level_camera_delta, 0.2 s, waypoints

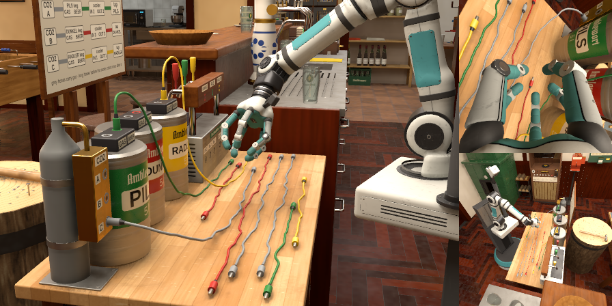R 27 357 1313, -37 72 -59, -81 5 59, 49, tips 0 -33 147, 31 -10 147, 19 26 147, -19 26 147, -31 -10 147. Base. Camera 547, 0 27 96, 100 0 0

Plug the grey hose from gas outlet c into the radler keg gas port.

R530520580523453509501t500499500i500500500m500500500r500500500l500500500 B500500500
